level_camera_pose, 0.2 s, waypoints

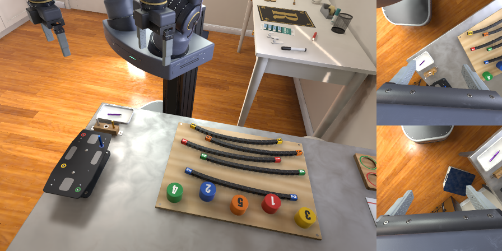R -374 400 714, 3 100 0, 68 -2 -73, 110. L -64 340 603, -1 100 0, 67 1 -74, 95. Camera 568, 6 71 70, 100 -8 0
R407600428503600500568498427110 L484585401499600500567501426095

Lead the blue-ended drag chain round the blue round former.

R416602424512599500560493420070 L488589393496600500557502418055
